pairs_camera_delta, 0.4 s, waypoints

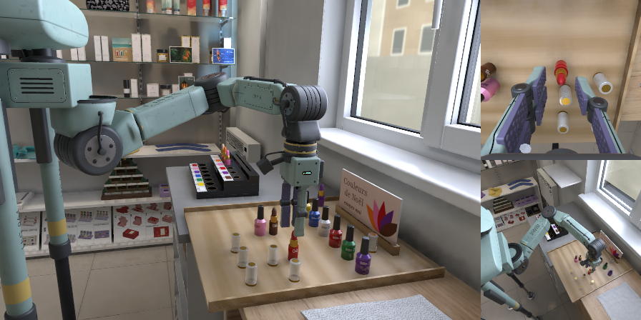R 113 130 729, -2 97 25, 21 25 -94, 35. Base. Camera 402, 2 -97 -25

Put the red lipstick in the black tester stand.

position x=-1 y=+42 z=+11 rotation rx=-0.1 ry=+0.0 rz=+0.0
